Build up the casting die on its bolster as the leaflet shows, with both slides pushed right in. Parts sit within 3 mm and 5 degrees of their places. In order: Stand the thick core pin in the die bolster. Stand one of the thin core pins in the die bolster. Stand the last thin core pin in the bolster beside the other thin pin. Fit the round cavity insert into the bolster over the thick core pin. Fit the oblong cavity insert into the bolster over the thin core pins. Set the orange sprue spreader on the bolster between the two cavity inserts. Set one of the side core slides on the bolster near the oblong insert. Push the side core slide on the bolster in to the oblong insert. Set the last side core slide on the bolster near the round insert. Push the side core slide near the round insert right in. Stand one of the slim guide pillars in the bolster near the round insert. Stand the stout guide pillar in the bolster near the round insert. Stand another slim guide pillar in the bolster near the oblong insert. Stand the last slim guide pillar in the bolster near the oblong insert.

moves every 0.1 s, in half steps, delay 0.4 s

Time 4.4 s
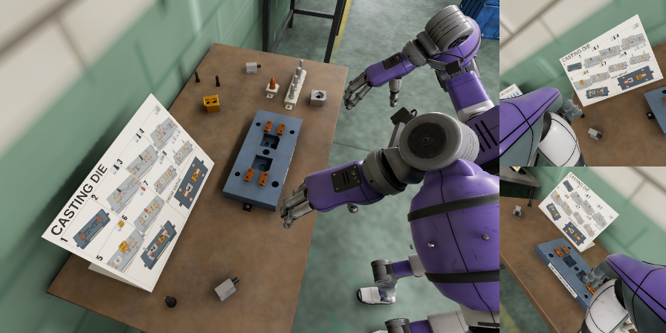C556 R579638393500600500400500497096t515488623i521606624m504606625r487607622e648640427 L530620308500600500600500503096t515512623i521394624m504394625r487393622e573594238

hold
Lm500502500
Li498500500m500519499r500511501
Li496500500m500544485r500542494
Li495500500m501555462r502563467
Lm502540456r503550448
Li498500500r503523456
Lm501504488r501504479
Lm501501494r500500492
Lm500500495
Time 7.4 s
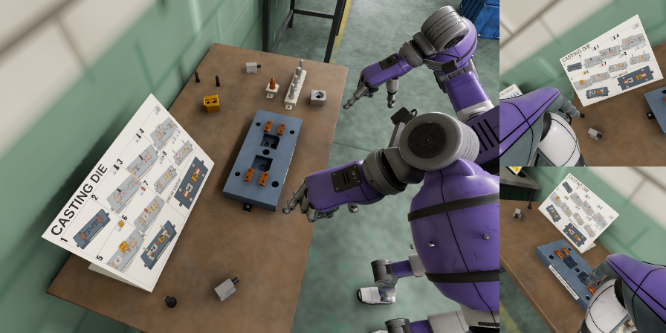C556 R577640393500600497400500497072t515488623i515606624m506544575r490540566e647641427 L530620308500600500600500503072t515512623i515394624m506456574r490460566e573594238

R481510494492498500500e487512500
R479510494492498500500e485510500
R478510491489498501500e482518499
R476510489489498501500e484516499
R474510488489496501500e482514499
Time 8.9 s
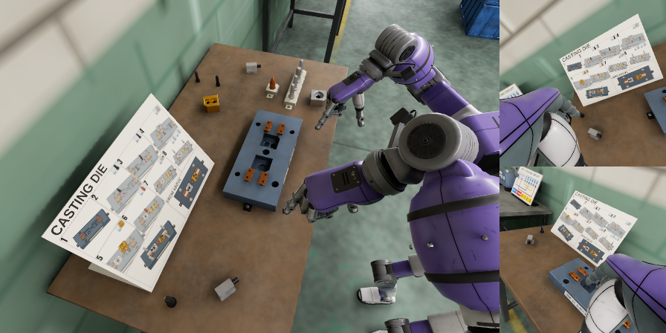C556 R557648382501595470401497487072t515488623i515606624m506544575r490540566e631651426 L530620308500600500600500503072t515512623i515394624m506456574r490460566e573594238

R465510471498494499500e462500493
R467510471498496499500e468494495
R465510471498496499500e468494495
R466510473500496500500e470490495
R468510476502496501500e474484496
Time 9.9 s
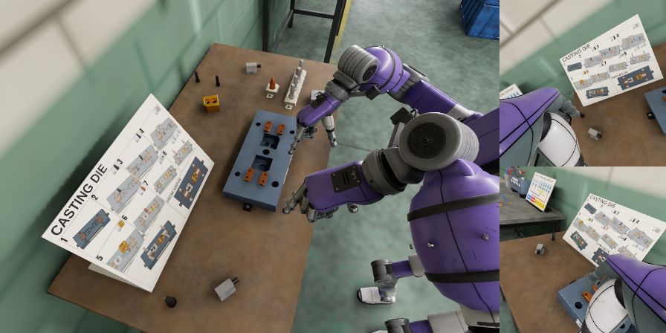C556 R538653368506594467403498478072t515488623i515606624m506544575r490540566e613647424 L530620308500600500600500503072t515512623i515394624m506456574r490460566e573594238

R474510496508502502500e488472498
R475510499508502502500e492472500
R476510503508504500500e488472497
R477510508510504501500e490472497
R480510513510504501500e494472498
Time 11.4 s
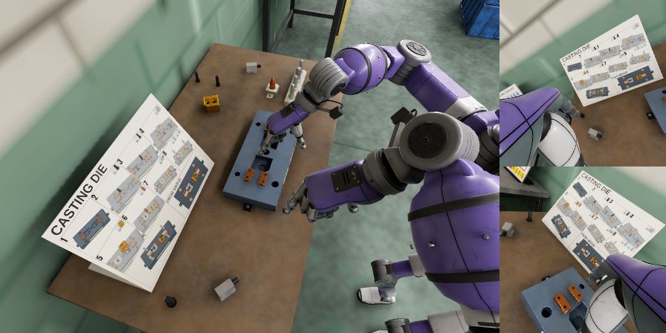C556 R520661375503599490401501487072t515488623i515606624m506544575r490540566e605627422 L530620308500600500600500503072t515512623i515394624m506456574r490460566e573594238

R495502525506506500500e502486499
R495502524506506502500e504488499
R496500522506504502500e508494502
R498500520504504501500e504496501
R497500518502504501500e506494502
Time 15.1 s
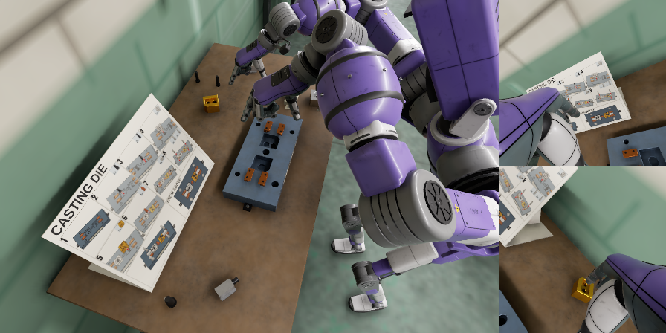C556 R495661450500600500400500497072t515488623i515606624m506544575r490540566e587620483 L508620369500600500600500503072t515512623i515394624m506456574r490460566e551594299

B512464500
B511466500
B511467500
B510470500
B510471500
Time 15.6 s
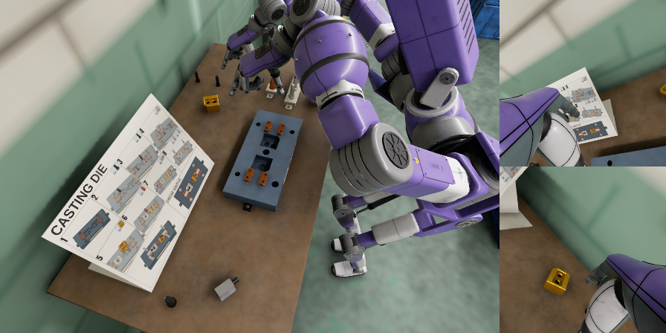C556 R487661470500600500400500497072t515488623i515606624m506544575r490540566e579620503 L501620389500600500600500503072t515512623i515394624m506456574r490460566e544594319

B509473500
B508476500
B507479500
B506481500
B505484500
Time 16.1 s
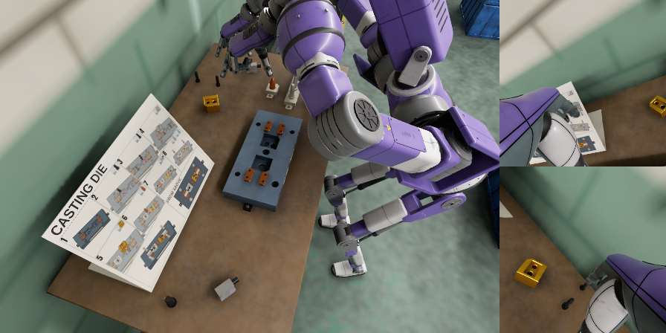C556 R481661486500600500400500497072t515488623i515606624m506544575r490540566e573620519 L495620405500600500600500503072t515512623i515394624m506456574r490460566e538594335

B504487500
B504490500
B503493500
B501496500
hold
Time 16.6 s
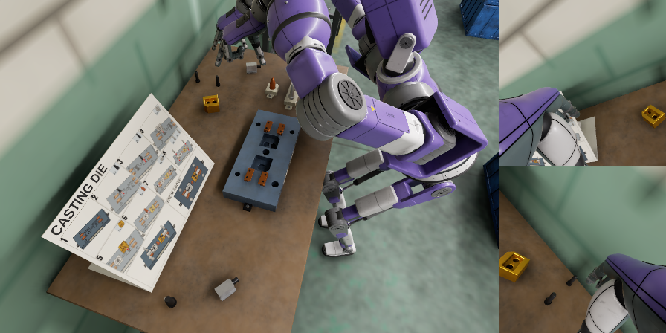C556 R478662496500600500400500497072t515488623i515606624m506544575r490540566e570620529 L492620415500600500600500503072t515512623i515394624m506456574r490460566e535594345

hold
hold
hold
hold
hold
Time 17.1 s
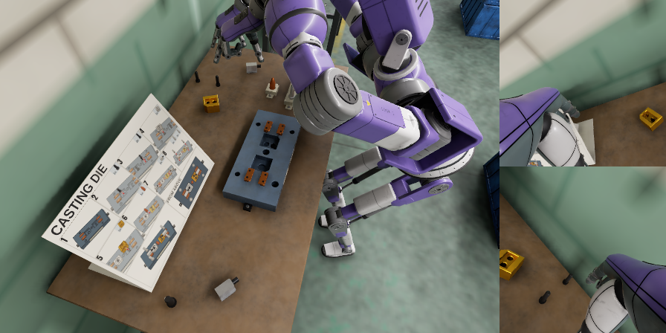C556 R477661498500600500400500497072t515488623i515606624m506544575r490540566e569620531 L491620417500600500600500503072t515512623i515394624m506456574r490460566e534594347

hold
L494508477500498500500t500496501i500503501
L486520454500496500500t500491502i500509502
L477530429500496500500t500489501i500511501
L474536413500494500500t500487500i500512500
L472538404500492500500t500490500i500511500e516532425
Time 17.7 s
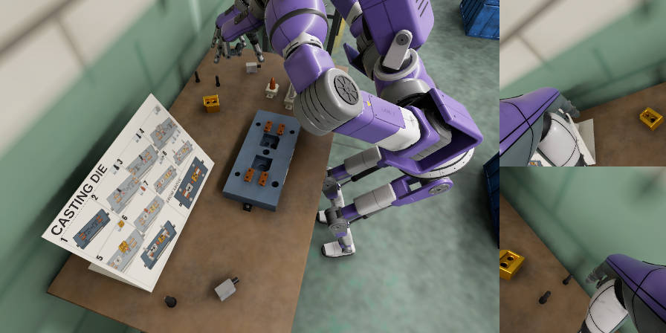C556 R477661498500600500400500497072t515488623i515606624m506544575r490540566e569620531 L491620416500600500600500503072t515512623i515395624m506456574r490460566e534595346

L472538406500492500500t500489500i500512500e521530429
L470540404500494500500t500487500i500513500e522534433
L472540406500494500500t500488500i500512500e525534438
L472538404500492500500t500490500i500512500
L472540404498492499500t500491500i500505500
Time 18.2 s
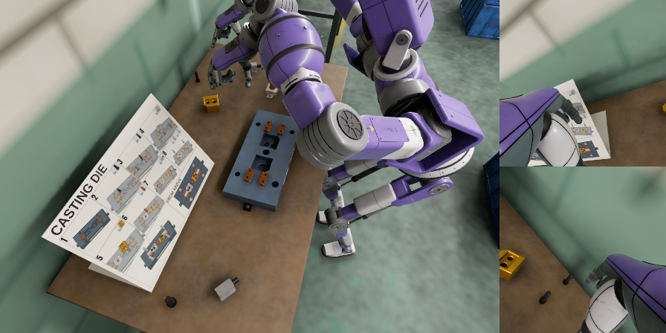C556 R477661498500600500400500497072t515488623i515606624m506544575r490540566e569620531 L484629394500600500600500509046t515495625i515412625m506456574r490460566e537603327

L472540404498492499500t500493500i500505500
L472540406500494500500t501492498i501511498m500500499r500499499
L472540404500494500500t500499500i500502500m500500501e531530459
L472540404500492500500t500493499i500506499m501500500r500500499e532524464
L472538406499492502500t499502501i499496501m500500501r500500501e528526469
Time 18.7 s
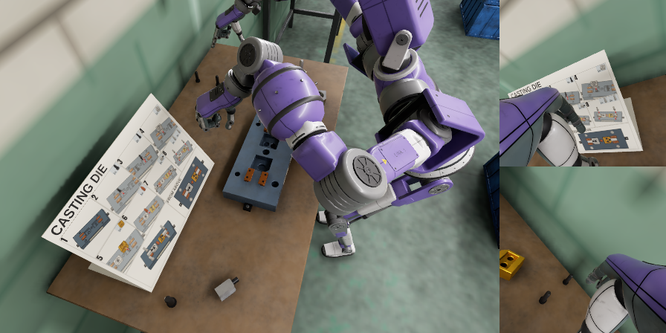C556 R477661498500600500400500497072t515488623i515606624m506544575r490540566e569620531 L476640368500600500599500515021t515479625i516428625m506456574r490460566e544613311

L470540405499492502500r500500501e524526474
L470540404500492500500e521524479
L472542404500492500500e518524482
L472540404500494500500e512522487
L472540404499494502500e511516491
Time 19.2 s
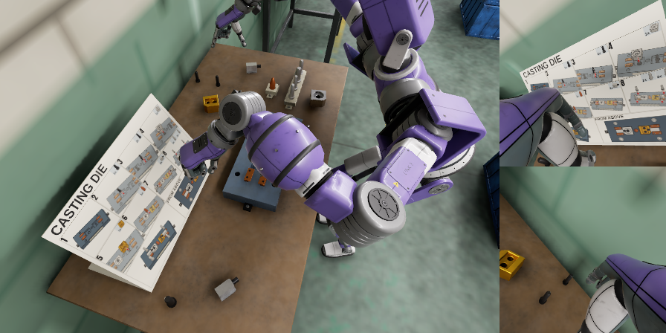C556 R477661498500600500400500497072t515488623i515606624m506544575r490540566e569620531 L468651342500600500598500522013t515473624i516433625m506457574r490460566e552621302

L472542406499492502500
L472540406499492502500
L471540408499492502500
L472544404498492499500
L473544409500494500500
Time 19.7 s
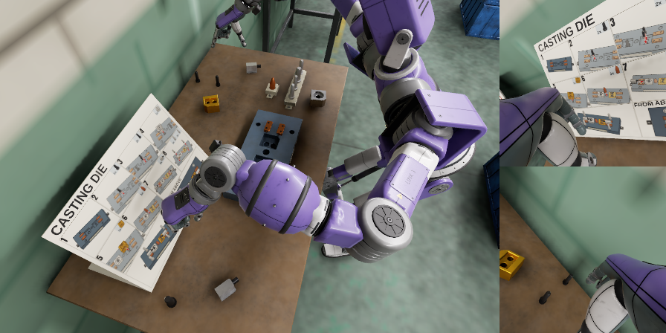C556 R477662498500600500400500497072t515488623i515606624m506544575r490540566e569621531 L460662315500600500596500528017t515476625i515431626m506457575r490459566e554626299

L474542413499494502500
L480540435498494501500
L486534462
L492520483
hold
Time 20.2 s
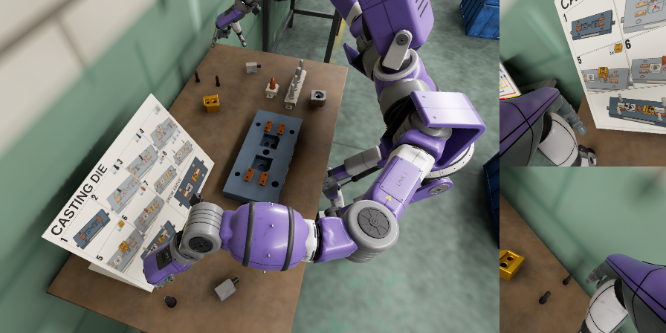C556 R477661498500600500400500497072t515488623i515606624m506544575r490540566e569621531 L453674289501600501594499535017t515476625i515431626m506457575r490459566e549632303

hold
hold
hold
hold
L498512501
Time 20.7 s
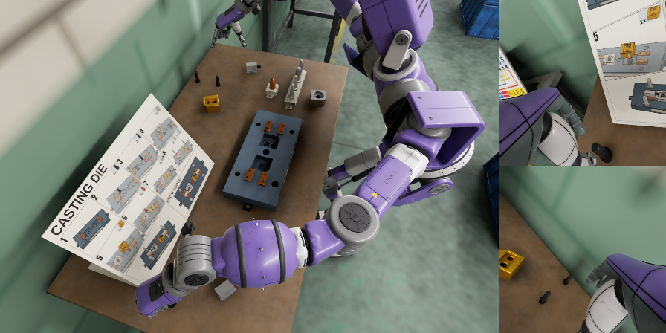C556 R477661498500600500400500497072t515488623i515606624m506544575r490540566e569620531 L450680282500600500593500537017t515476625i515431626m506457575r490459566e546634305

L495526503502500501500
L497534503
L499534502t500497500i499503500e500508500
L500524500t500494499i500505499m500500499r500500499
L500516500t500497500i500503500m500500499
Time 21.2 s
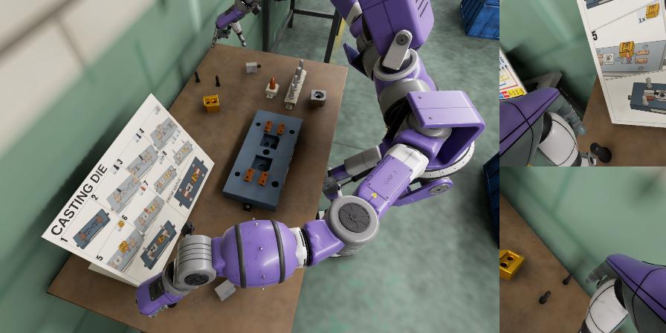C556 R477661498500600500400500497072t515488623i515606624m506544575r490540566e569620531 L450682282500600500593500537017t515476625i515431626m506457575r490459566e545635306

L500510500t500495500i500505500m500499500
L500504500m500500501
L500502500t500495500i500505500r500500501
Lt500495500i501506500
Lt500495500i501506500
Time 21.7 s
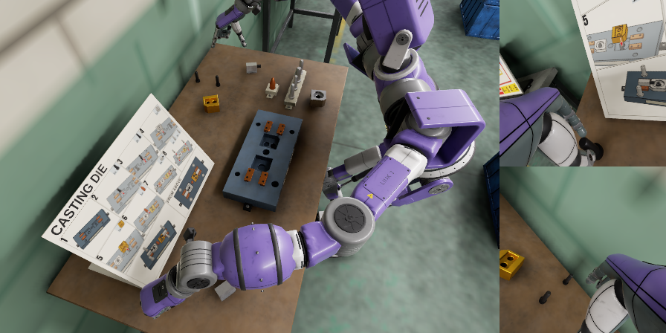C556 R477661498500600500400500497072t515488623i515606624m506544575r490540566e569620531 L449688282500600500593500537010t515471624i515435626m506456574r490459566e545637306

Lt500497499i500503499
Lt501493497i501507497m500500497r500500497
hold
Lt500491498i501508498m500500497r500500497
Lm500500497r500500497
L501496502m500500497r500500497
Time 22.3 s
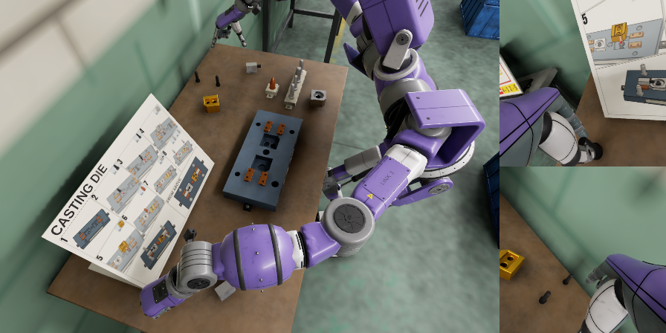C556 R477661498500600500400500497072t515488623i515606624m506544575r490540566e569620531 L449689283500600500593500537004t515467625i515440626m506457575r490459566e545637306

L507486512499502502500
L516472530499504502500m500500497r500500497
L533470556500508500500
L547472581501512498500
L552476591501514498500t501492497i501509497m500500497r500499499
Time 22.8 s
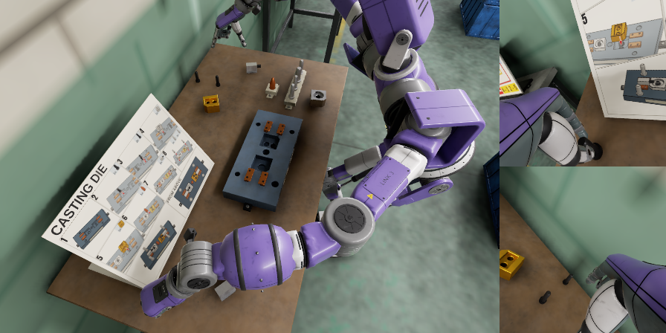C556 R477661498500600500400500497072t515488623i515606624m506544575r490540566e569620531 L450688283500600500593500536003t515466625i515440626m506456570r490459561e547637305

L553478595500514500500e546486472
L553480595502514501500
L556482598502516499500
L554482598501516498500
L555482596501514498500
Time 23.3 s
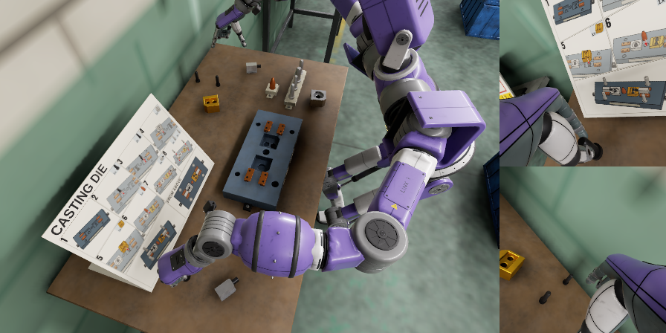C556 R477661498500600500400500497072t515488623i515606624m506544575r490540566e569620531 L460681302499600499596501528003t515466624i516440626m506456566r490459558e560633295

L554484598501514498500
L553486595501514498500e498488501
L553486595501514498500
L553486595502516499500
L554488598502516499500
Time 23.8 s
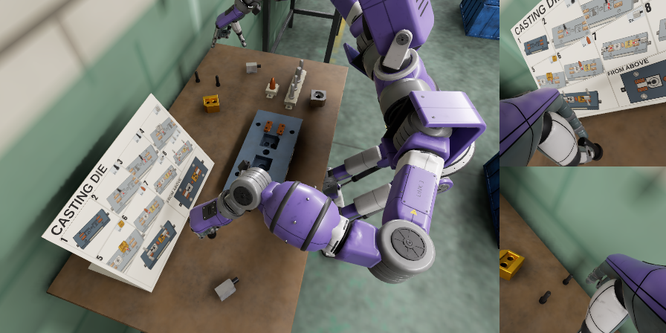C556 R477661498500600500400500497072t515488623i515606624m506544575r490540566e569620531 L476676328499600499599502514003t515467624i516441626m506456565r490458558e566632292

L554490598501514498500
L553492597501514498500t502492498i501508498r500499499e462486522
L553496595501516498500e459482527
L552500593501514498500
L549506588501514498500
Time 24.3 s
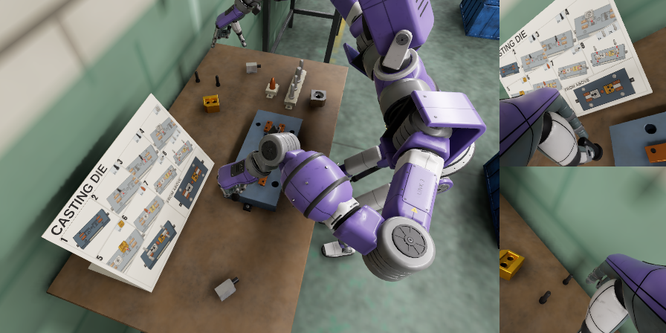C556 R477661498500600500400500497072t515488623i515606624m506544575r490540566e569620531 L491673354499600500600501501003t515467624i516441626m506456565r490458558e561630294

L536518563501510498500
L522526538500506500500
L510518515
L503506505
hold
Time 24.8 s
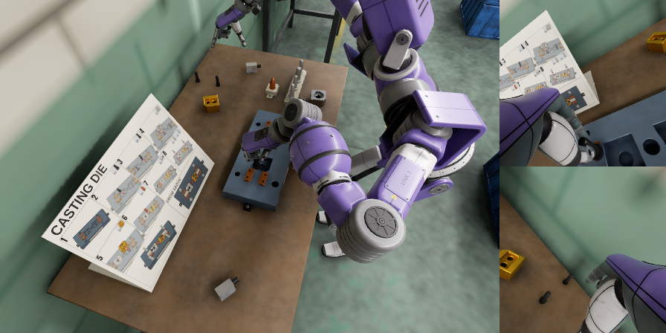C556 R477661498500600500400500497072t515488623i515606624m506544575r490540566e569620531 L505673379499600500599501487004t516467624i516441626m506456565r490457557e549628303

L500500500
hold
L498506499
L496512499
L496520499
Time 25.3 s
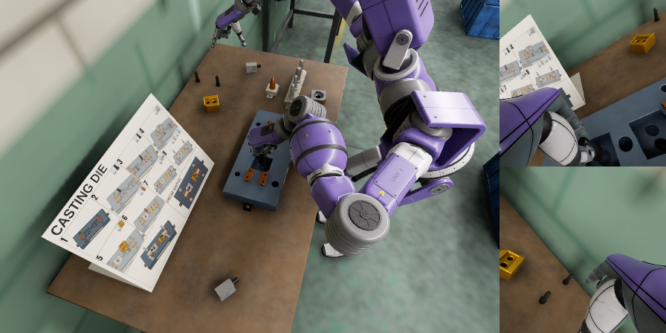C556 R477661498500600500400500497072t515488623i515606624m506544575r490540566e569620531 L507676382499600500599501486004t516467624i516441626m506456565r490457557e548629304

L498526499502500499500
L500526500
L502520499500500500500
L500516500
L500512500
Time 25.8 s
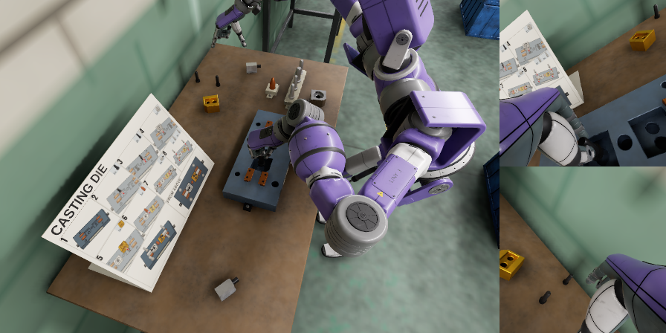C556 R477661498500600500400500497072t515488623i515606624m506544575r490540566e569620531 L506680382500600501599500486003t516467624i516441626m506456565r490457557e548632304

L500512500e501498498
L500512500
hold
hold
hold
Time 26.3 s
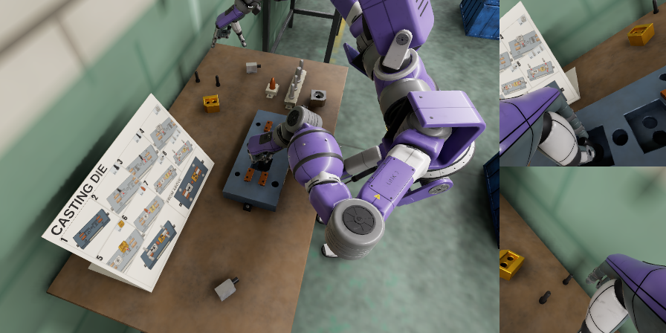C556 R477661498500600500400500497072t515488623i515606624m506544575r490540566e569620531 L506685382500600500599500486003t516467624i516441626m506456565r490457557e548634304

Lt500496499i501504499
Lt499500500i500500501
Lt500501500i500499500
L500502500t500502500i499498500
Lt500502500
Lt500502500i499497500
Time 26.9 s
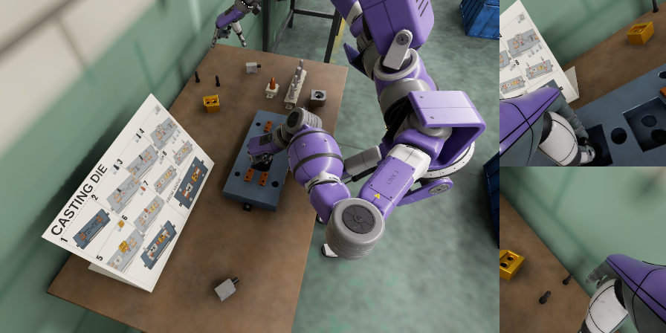C556 R477661498500600500400500497072t515488623i515606624m506544575r490540566e569620531 L506686382500600501599500486005t516468624i516440626m506456565r490457557e548634304

Lt500507500i500491499m500501503r500501503
Lt500507500m500500505r500501505
Lt500504500m500500504r500501505
Li500498500m500500502r500501505
Lm500500502r500501504
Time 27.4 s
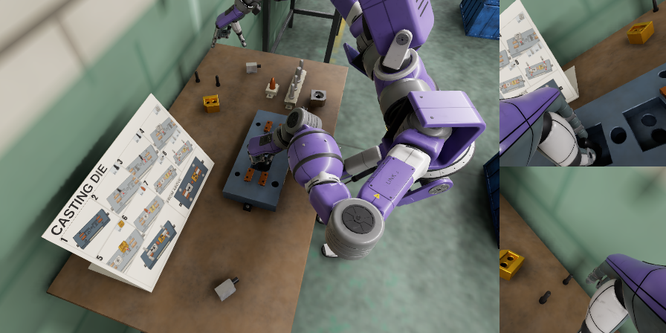C556 R477661498500600500400500497072t515488623i515606624m506544575r490540566e569620531 L506686382500600501599500486011t515472625i515436626m506456565r490458558e548634304

Lm500500502
R496502499498508499500t500505501i500495501 L501488498m500500502
R490504499496522501500t500511502i500490502 L503468497500502500500m500500502r500500501
R484506499496538501500t500511501i500488501e481510494 L511444491500506500500t500505500i500495500m500500502
R476510497494552500500t500513500i500487500e463506485 L523426480500512500500t500511500i500490500m500500502
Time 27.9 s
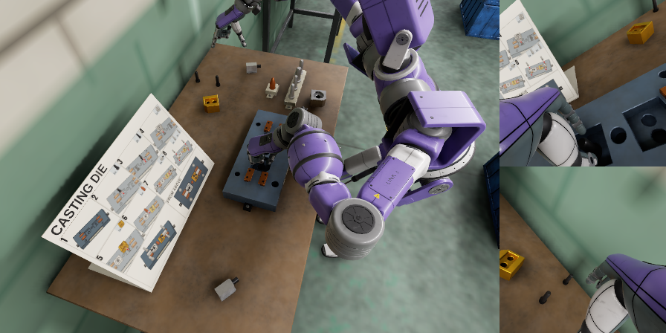C556 R477661498500600500400500497072t515488623i515606624m506544575r490540566e569620531 L506686382500600501599500486018t515476625i515430626m506457570r490460565e548634304

R470514495493564502500t500510500i500489500 L532416470500516500500t500516500i500485500m500500502
R466512494495570503500t500511500i500488500 L537414467499520498500t500517500i500484500
R462516493495572503500t500512500i500488500 L539414466499522498500
R457518491496572505500t500511500i500488500 L540418464500520500500
R450522492496572505500t500510500i500488500e428486441 L534436468500518500500
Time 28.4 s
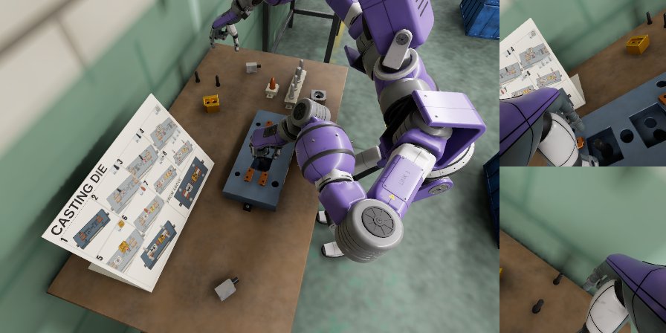C556 R472664497498600495406500535046t515505625i515587625m506544575r490540566e562620528 L511670378499600500598501478032t515486625i515420626m506457573r490460566e555627298

R445524490496572505500t500509500i500495500e420488426 L525464478499514498500
R433530488498566506500t500509500i500495500 L512490487499508498500
R419540486498558506500t501508498i501489497m500500499r500500499 L504500495
R427546487500542508500t500501500i500498500m501500500r500500499
R451544490500520508500t500504499i500496499m501500500
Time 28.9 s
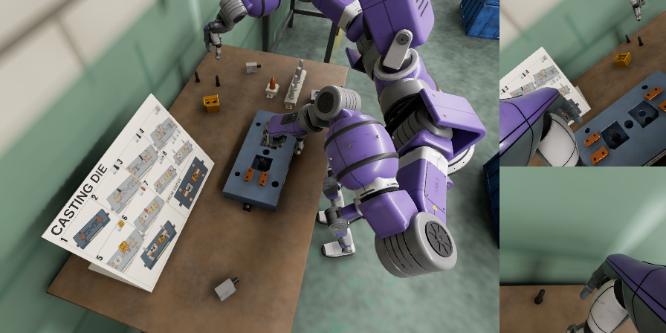C556 R459669495490599494450501586022t515520625i516570626m506544574r490540566e543617513 L520652369500600500592500462050t515498625i515409626m506457574r490460566e569623291

R476530497500506506500t501516496i501487496m500500498r500500498
R492512500t500502500i500499500m499500500r500500501
Rt499495501i499506502
R498500499
Ri499505501
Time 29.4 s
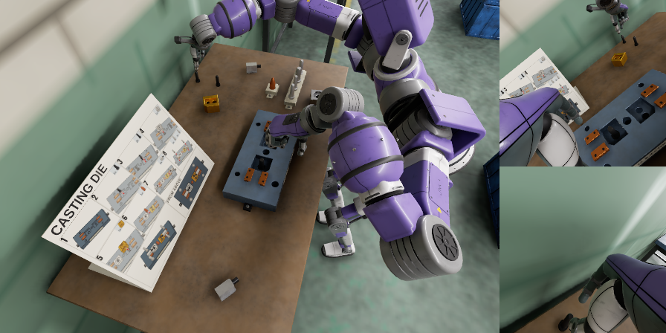C556 R444679492484599496480500598006t516531623i516561624m507544574r490540565e528624495 L521652369500600499592500460050t515498625i515409626m506457574r490460566e570623291

hold
R502506501
R502518501
R501530502
R501534502
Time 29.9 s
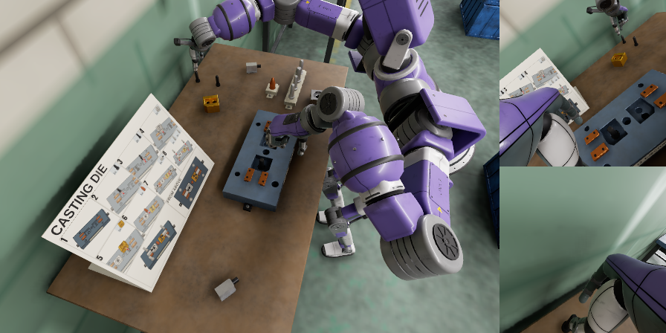C556 R443680492483599497479500598014t515526624i515567625m506544574r490540566e528624495 L521652369500600499592500460050t515498625i515409626m506457574r490460566e570623291

R500530500t500501500i500499500
R500522500t501505499i501494499m500500498r500500498e497506497
R500514500t501502500i500498500m500500501r500500499e501498498
Rt500504500i500496500m500500501r500500501
Ri500497501m500500501r500500501
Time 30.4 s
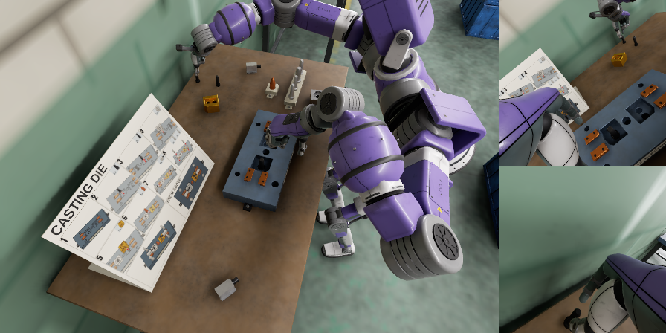C556 R444687493483599497479500598014t515526624i515567625m506544574r490540566e527627495 L521652369500600499592500460050t515498625i515409626m506457574r490460566e570623291

Rt500503500i500496500
Rt500503501i500495500
Rt500503501i500494500
Rt500504500
R500502500t500502499i500498499
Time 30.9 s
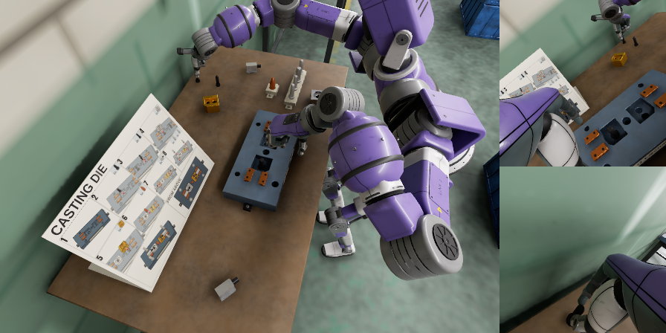C556 R444689493483598497479500598006t515531624i516561626m506544574r490540566e527627495 L521652369500600499592500460050t515498625i515409626m506457574r490460566e570623291

Rt500506498i501494498m500500499r500500499
Rt500507498i501493498m500500497r500500497
hold
R504490495498498499500i501494498m500500497r500500497
R510474488498496499500m500500497r500500497
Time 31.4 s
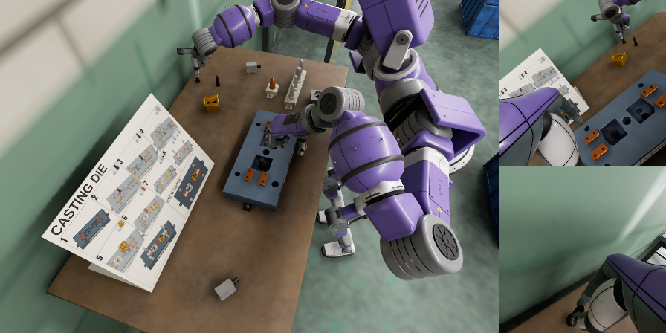C556 R444689493483598497479500598002t515533624i516557626m506544574r490540566e527627495 L521652369500600499592500460050t515498625i515409626m506457574r490460566e570623291

R523462471500488500500m500500497
R540462449500476500500m500500497r500501498
R553466432500468500500
R559474428500466500500e524474530
R560478424499464498500t501506498m500500498r500501499e524476526
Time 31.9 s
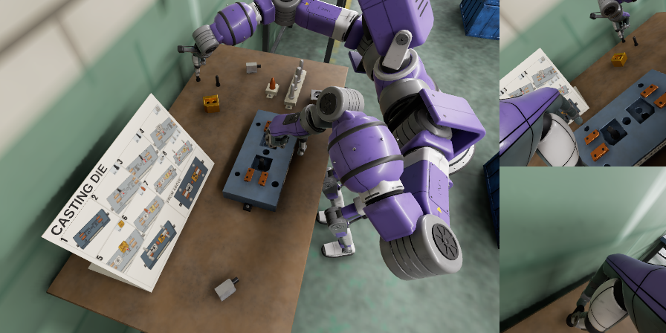C556 R446684489483599495475500597002t515534624i516556626m506544569r490540561e529625497 L521652369500600499592500460050t515498625i515409626m506457574r490460566e570623291

R560480424499464498500e518480518
R558484423499464498500
R558486423501464498500 L500500500
R558486423501464498500
R561486422499464498500e504484499
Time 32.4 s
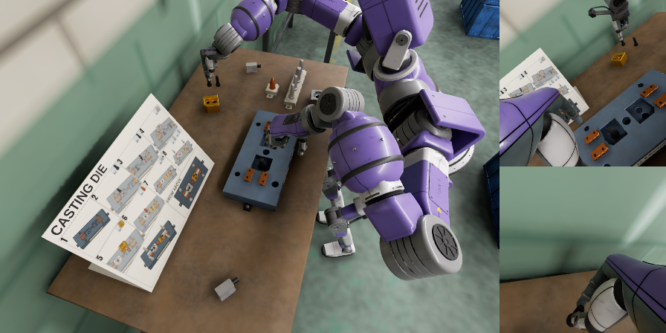C556 R461677469485598490446500584002t515534624i516556626m506544566r490542559e536618505 L521652369500600499592500460050t515498625i515409626m506457574r490460566e570623291

R560488424499464498500e501486496
R558490425498466499500e497490491
R559492421498464499500e494488486
R558494423501464498500e491488483
R560494424501464498500e488488478
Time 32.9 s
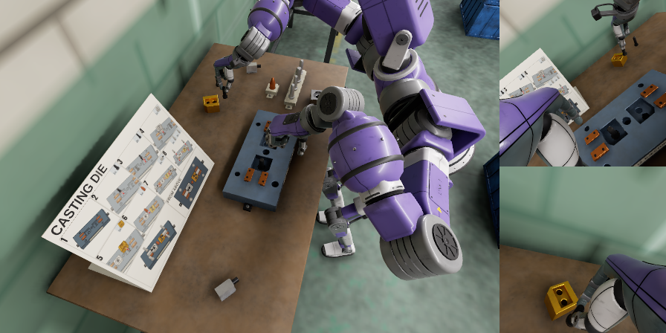C556 R478673449490599487421500562002t515534624i516556626m506544566r490542559e537615506 L521652369500600499592500460050t515498625i515409626m506457574r490460566e570623291

R558494425499466498500e487486473
R558498425499466498500
R558500423501464498500
R558504423500464500500
R555508427500466500500e480494456
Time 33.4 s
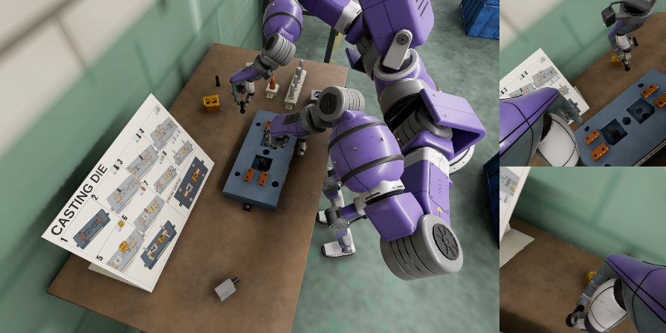C556 R494671427496599484405501532002t515534624i516556626m506544566r490542559e534611500 L521652369500600499592500460050t515498625i515409626m506457574r490460566e570623291

R545516440499472498500e482498461
R530526463499482498500
R516524482500492500500
R506512493
hold
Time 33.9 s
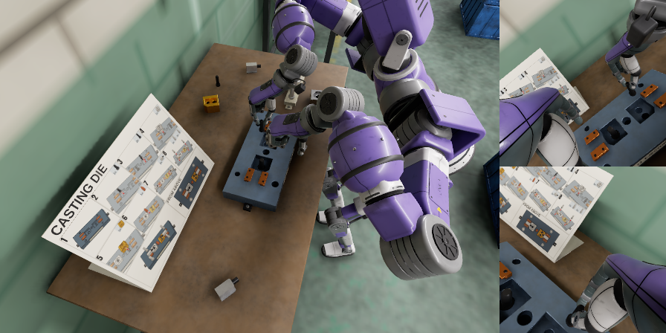C556 R509673408501599484400501501002t515534624i516556626m506544566r490542559e528610489 L521652369500600499592500460050t515498625i515409626m506457574r490460566e570623291

R499500502498500499500
hold
hold
R498506499501500502500
R498512499501500504500
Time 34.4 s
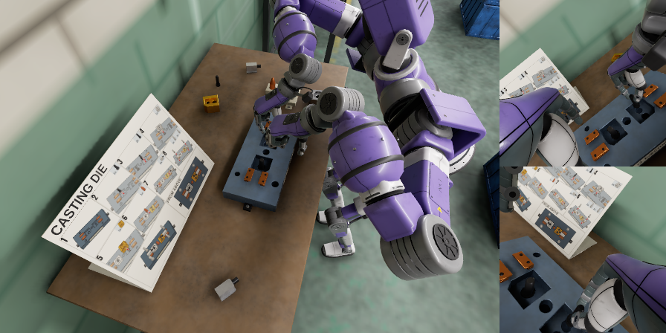C556 R511676405502599484400502497002t515534624i516556626m506544566r490542559e527612487 L521652369500600499592500460050t515498625i515409626m506457574r490460566e570623291

R498520499501500504500
R499526502
R499526502
R500520500
R501514498
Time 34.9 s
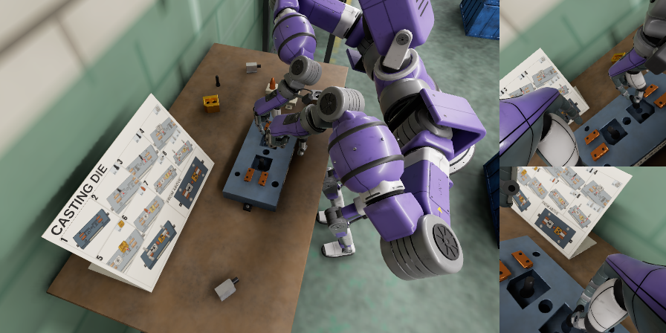C556 R511679405500599484400499497002t515534624i516556626m506544566r490542559e526613486 L521652369500600499592500460050t515498625i515409626m506457574r490460566e570623291

R500512500
R500512500
R500512500e499500498
R500506500
hold
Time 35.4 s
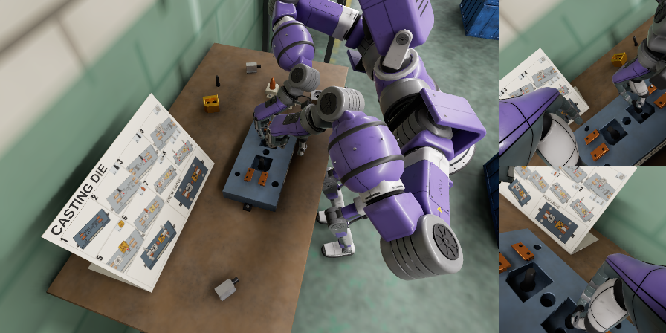C556 R511684405499599484400499497002t515534624i516556626m506544566r490542559e525617486 L521652369500600499592500460050t515498625i515409626m506457574r490460566e570623291

hold
hold
Rt500503499i500497499
Rt499500500i500500501
Rt500499500i500501500
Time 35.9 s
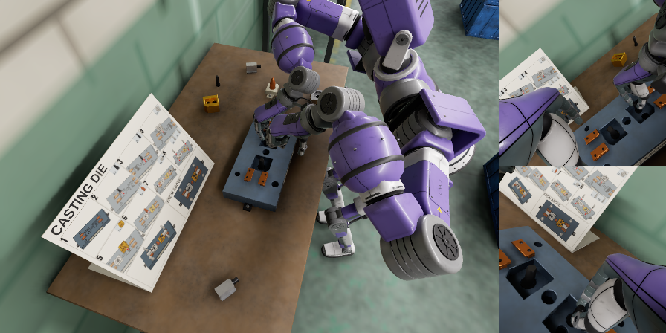C556 R511686405499599484400499497002t515534624i516556626m506544566r490542559e525617485 L521652369500600499592500460050t515498625i515409626m506457574r490460566e570623291

Rt500498500i500502500
Rt501498500i500502499
Rt500497500i499503500
Rt500493500i499510500m500500502r500499503
Ri499509500m500500505r500499504
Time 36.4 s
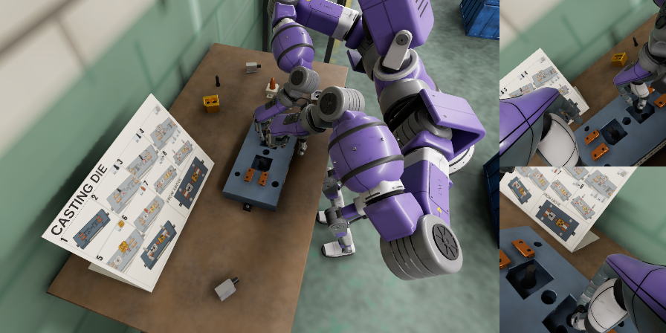C556 R511686405499599484400499497004t515532624i516557626m506544566r490542559e525617485 L521652369500600499592500460050t515498625i515409626m506457574r490460566e570623291

Rt500497500m500500505r500499505
Rt500501500m500500505
R499490502m500499503r500499502
R496470505502500501500t500501500m500500502
R486458525504504499500m500500502r500500501
